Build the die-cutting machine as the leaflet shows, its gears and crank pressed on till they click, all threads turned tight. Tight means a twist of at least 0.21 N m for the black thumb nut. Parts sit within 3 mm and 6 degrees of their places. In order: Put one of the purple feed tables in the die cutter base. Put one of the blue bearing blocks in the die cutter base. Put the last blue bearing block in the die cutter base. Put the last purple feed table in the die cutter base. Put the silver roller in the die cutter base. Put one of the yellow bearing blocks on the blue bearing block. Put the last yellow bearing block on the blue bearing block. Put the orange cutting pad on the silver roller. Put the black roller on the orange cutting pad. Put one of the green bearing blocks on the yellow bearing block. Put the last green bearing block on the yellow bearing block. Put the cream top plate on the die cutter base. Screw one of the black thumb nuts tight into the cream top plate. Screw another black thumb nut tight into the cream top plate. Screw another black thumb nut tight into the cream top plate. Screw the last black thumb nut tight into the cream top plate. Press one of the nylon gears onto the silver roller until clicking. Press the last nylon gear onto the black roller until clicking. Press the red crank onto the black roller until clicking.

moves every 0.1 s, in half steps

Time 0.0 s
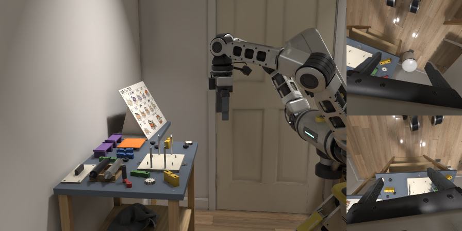C512 R549558620500600500504500400110e609528652 L537562529500600500504500400110e594524489

hold
R500496500 L500496500
R500486500e500486500 L500486500e500486500
R500474500e500472500 L500474500e500472500
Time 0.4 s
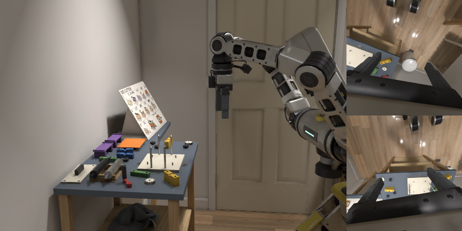C512 R549555620500600500504500400110e609527652 L537559529500600500504500400110e594523489

R500462500e500462500 L500462500e500462500
R500452500e500458497 L500452500e499460502
R500448500e498454496 L500448500e499458504
R500454500e500456497 L500454500e499458502
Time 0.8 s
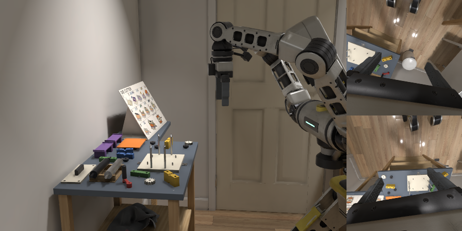C512 R549545620500600500504500400110e608519652 L537549529500600500504500400110e594514489

R500460500e500458500 L500460500e500458500
R500460500e500458500 L500460500e500458500
R500458500e500458500 L500458500e500458500
R500458500e500458500 L500458500e500458500
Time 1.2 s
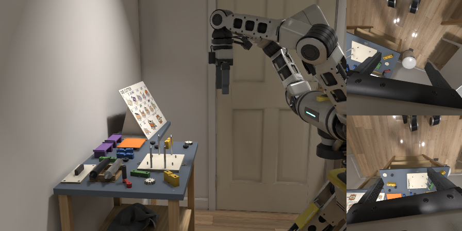C512 R549536620500600500504500400110e608509651 L537540529500600500504500400110e594505489

R500460500e499460502 L500460500e500458500
R500460500e499460502 L500460500e500458500
R500460500e500458500 L500460500e500458500
R500458500e500458500 L500458500e500458500
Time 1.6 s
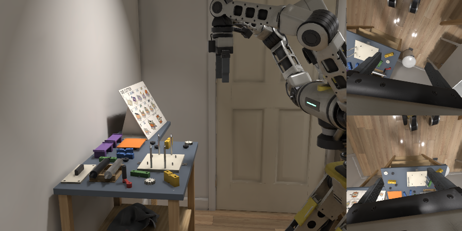C512 R549527620500600500504500400110e608501652 L537532529500600500504500400110e594496489

R500458500e500458500 L500458500e500458500
R500462500e502458501 L500460500e498458499
R500468500e502460504 L500468500e501458496
R500480500e501472506 L500480500e501468496
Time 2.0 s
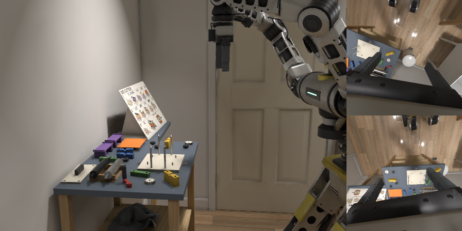C512 R549520620500600500504500400110e609492652 L537524529500600500504500400110e594487489

R500492500
hold
hold
hold
hold
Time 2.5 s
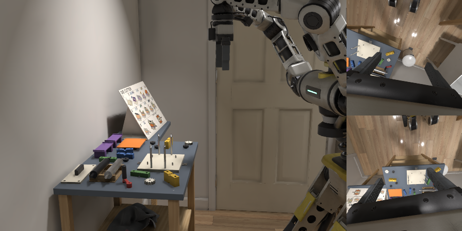C512 R549519620500600500504500400110e609490652 L537523529500600500504500400110e594486489

B501500498
B507500491
B516500478
L496502502 B527499463
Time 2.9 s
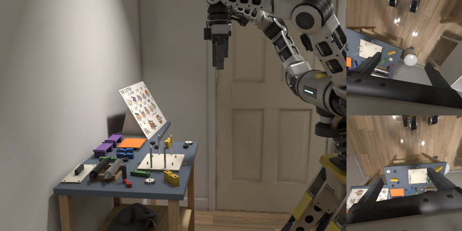C512 R548519624500600500500500400110e609490653 L532523534500600500500500400110e589486490

R496502502 B537498450
R497502503 B544498440
L497500503 B550497432
R502500501 B553496427
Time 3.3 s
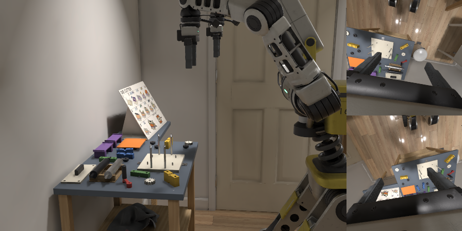C512 R543519642500600500482500402110e608490659 L510523556500600500482500402110e561486502

B554496425
B553496426
B550497430
B545497437
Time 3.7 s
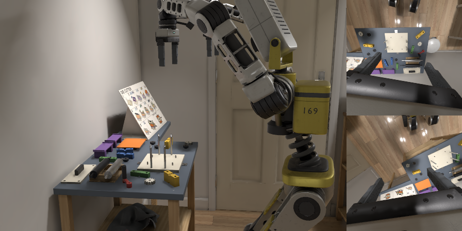C512 R542520663500600500461500408110e609490666 L491524587500600500461500408110e529486523

B538498447
B530499458
R501498498 B520500472
R500498497 L501498496 B510500486
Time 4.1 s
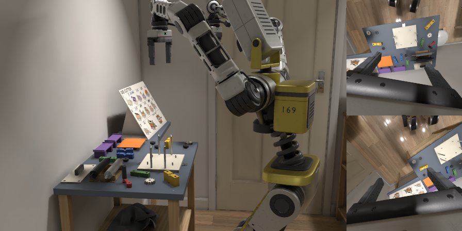C512 R543520674500600500451500413110e611490670 L484524604500600500451500413110e512486539

L502498494 B503500500
B500500513
R498500499 B501500525
B503500536
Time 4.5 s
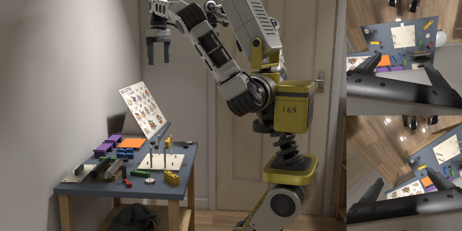C512 R538519672500600500455500411110e607490671 L482523599500600500455500411110e512486536

R496500499 L497502500 B505500546
L498502499 B506500555
B506500563
B506501569
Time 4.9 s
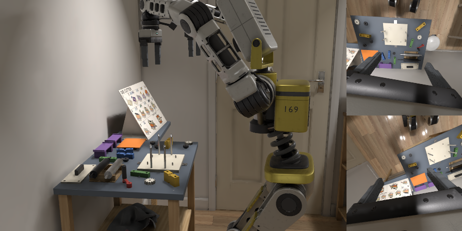C512 R518519662500600500471500404110e588490673 L476524581500600500471500404110e516486525

B506501574
L500500497 B507500578
R498500499 B507500580
B507500579
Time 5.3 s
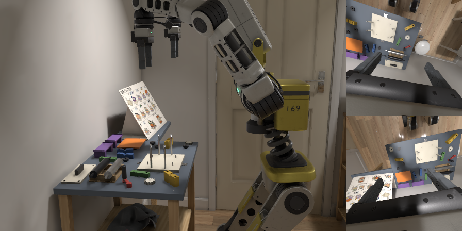C512 R495519644500600500494500400110e561490671 L474524555500600500494500400110e525486510

B506501577
B506501574
B506501569
B505500562
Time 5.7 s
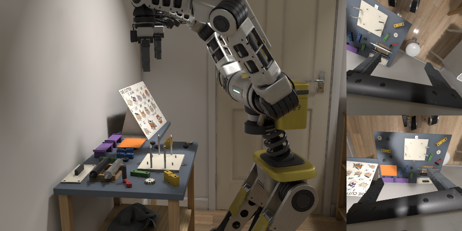C512 R479519623500600500516500401110e536490663 L477524531500600500516500401110e537486499

B505500553
R503500503 L500498503 B504500544
B503500534
B502500523
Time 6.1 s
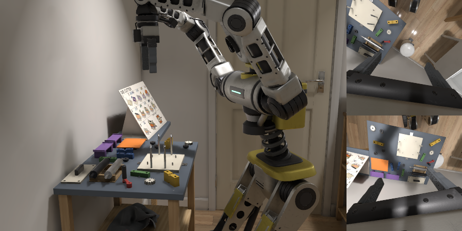C512 R471519610500600500528500404110e522490656 L480523519500600500528500404110e545486493

R500500503 L500500503 B501500511
R500500503
hold
hold
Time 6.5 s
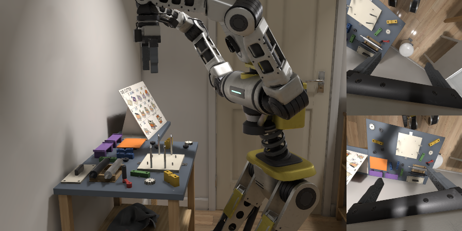C512 R471519609500600500528500404110e520490655 L481523518500600500529500404110e546486492

hold
hold
R500500503
R500500510500504500500
R498500522500510503500
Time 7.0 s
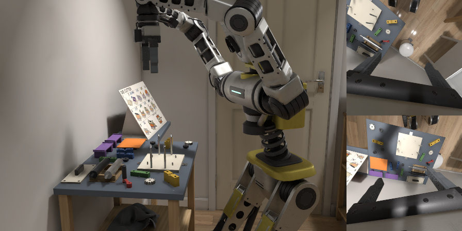C512 R471519610500600500528500404110e521490655 L481523518500600500529500404110e546486492

R495502535502516504500
R496504549502524504500e522504523
R497506560501530506500e530506530
R499508571501534506500e535512536
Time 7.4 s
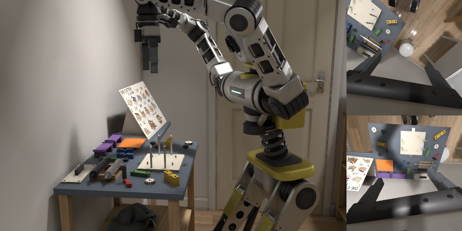C512 R470520619497600501511501401110e525492660 L481523518500600500529500404110e546486492

R500514582501538506500e537516540
R503522588499540504500e539522545
R508530592497544503500e539530550
R511538594496546502500e539538550
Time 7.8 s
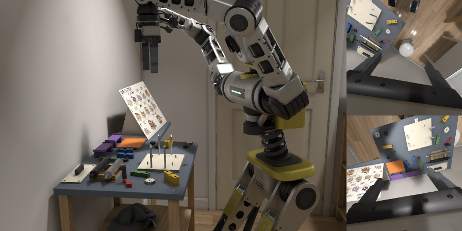C512 R471525638494600501481500402110e533497670 L481523518500600500529500404110e546486492

R513548591496546502500e538544549
R514560584496546499500e535550549
R516570575494544495500e529556547
R515580564492540494500e521562543
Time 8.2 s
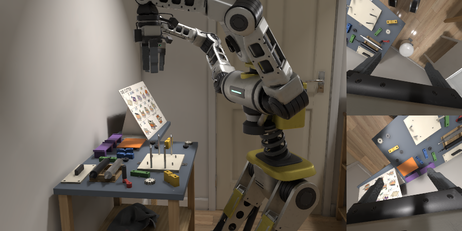C512 R475537656494600499450496414110e541508681 L481523518500600500529500404110e546486492

R512588549492536494500e515568538
R509590530494534492500e506570533
R505592512495528491500e498570527
R503590497495524491500e492568522
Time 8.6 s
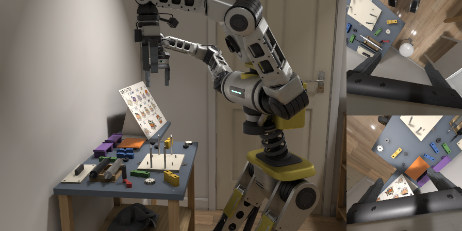C512 R477556663499600494430495429110e543523688 L481523518500600500529500404110e546486492

R498588483496520492500e483570517
R494580469498514493500e476564511
R493572458499510494500e472556506
R492564452501508496500e466550501
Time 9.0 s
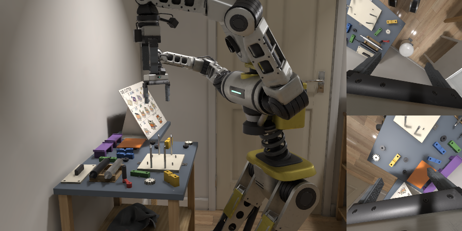C512 R476574657503600492421497438110e538536691 L481523518500600500529500404110e546486492

R491554448503504497500e461544497
R489546447503502500500e461534494
R489538450504500501500e462526492
R492530452506500502500
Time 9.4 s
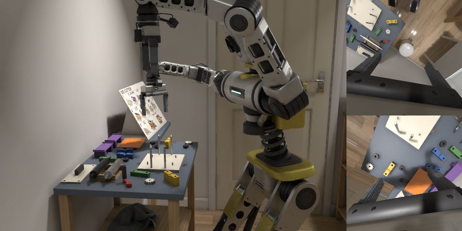C512 R473584646504600494420499440110e530544689 L481523518500600500529500404110e546486492

R494522457506500502500
R495518462505498504500
R495514468505498504500
R497510475505498504500e481500492 Le500500500
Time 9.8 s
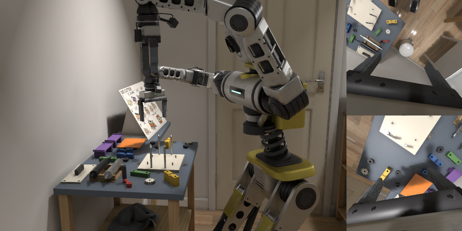C512 R472588638501600498421500439110e523547687 L481523518500600500529500404110e546486492

R497506482
R496502486
R499502492502500501500
hold
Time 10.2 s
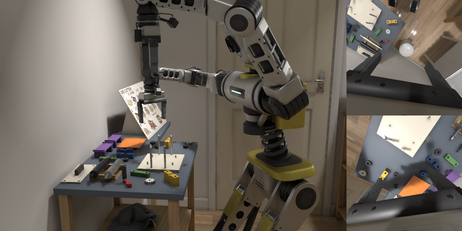C512 R471589635500600500421500439110e521547686 L481523518500600500529500404110e546486492

hold
hold
R480508502500508500466
R456518503500516500500
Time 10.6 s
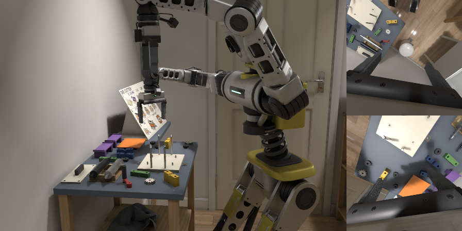C512 R470590635500600500420500441101e520547685 L481523518500600500529500404110e546486492

R432528501498524499500
R418532500500532500500
R411534502500536500500
R408534502499536502500
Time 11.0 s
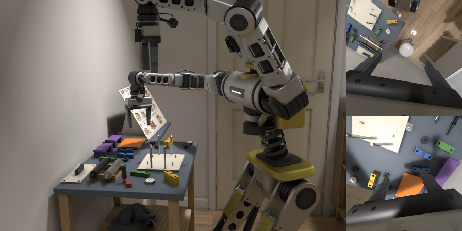C512 R454596636501600500409501459076e510551679 L481523518500600500529500404110e546486492

R406536501500536503500
R406536501502536501500
R408536502502536501500
R407536504500536503500
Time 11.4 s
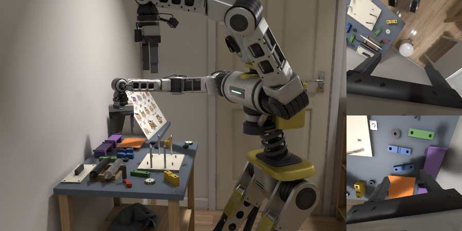C512 R434604636501600500401501485076e498555669 L481523518500600500529500404110e546486492

R408534502500536503500
R411532502500534503500
R428526500500526503500
R450518501502518501500
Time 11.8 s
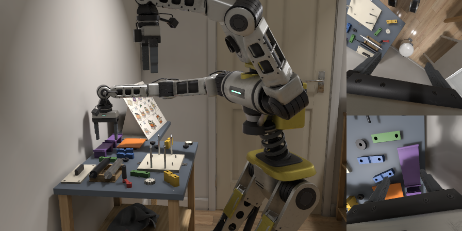C512 R416611637500600499400500509076e487557652 L481524518500600500529500404110e546486492

R474508500502510501500
R490500500
hold
hold
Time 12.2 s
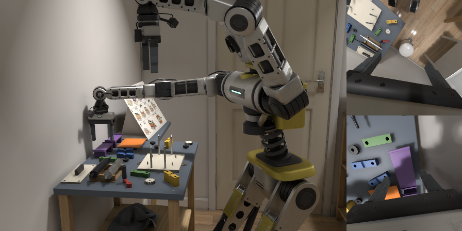C512 R413612637500600500401500513076e484556647 L481523518500600500529500404110e546486492

R500516500
R500532500500502500500
R500540500
R498538499
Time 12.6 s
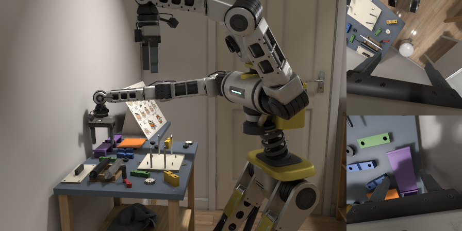C512 R413617637500600500401500514076e484559647 L481523518500600500529500404110e546486492

R500532500
R500522500
R500512500
hold
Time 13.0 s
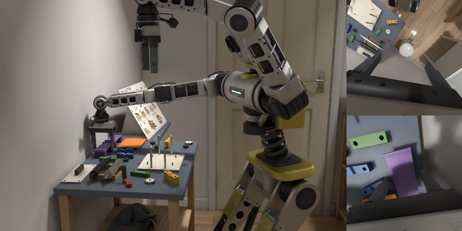C512 R413622637500600500401500514076e484561645 L481523518500600500529500404110e546486492

hold
hold
R500500500500500500460
R500500500500500500460
R500500500500500500460
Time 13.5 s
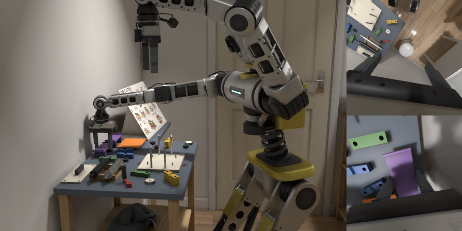C512 R413622637500600500401500514053e484561645 L481523518500600500529500404110e546486492

R500500500500500500490
R500488500500500500490
R501470498500500500490
R514450493
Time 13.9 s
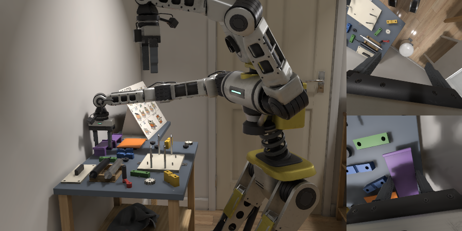C512 R413618637500600500401500514053e484560646 L481523518500600500529500404110e546486492

R536442481
R558452467
R577478457e538494564
R587498450e537500556
